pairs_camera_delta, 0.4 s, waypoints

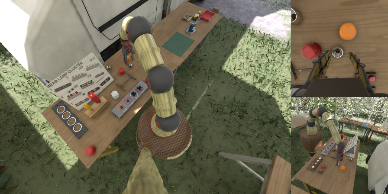R -160 -361 1045, 0 39 92, 64 -71 30, 68. Base. Camera 895, 0 -39 -92

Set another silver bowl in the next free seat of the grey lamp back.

position x=-6 y=+21 z=+30 rotation rx=+0.4 ry=+0.0 rz=+0.0 | base forward=+0 left=+0 turn_left=+0.0
